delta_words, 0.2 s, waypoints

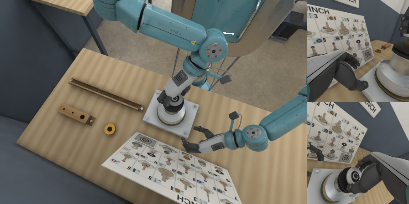R 56 518 212, 0 100 0, -87 0 -50, 53, tips 15 9 124, 22 77 125, 4 78 125. L 128 643 102, -51 71 49, 72 3 70, 54, tips 15 -12 124, 21 -81 125, 5 -81 126. Base. Camera 725, -3 93 36, 100 4 0

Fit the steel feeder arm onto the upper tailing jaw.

R left 1 down 3 near 1 tipaway 1 tipleft 1 close 15t501513499i499490499m500496499 L right 0 open 1t500500500i500500500m500501500 B500500500
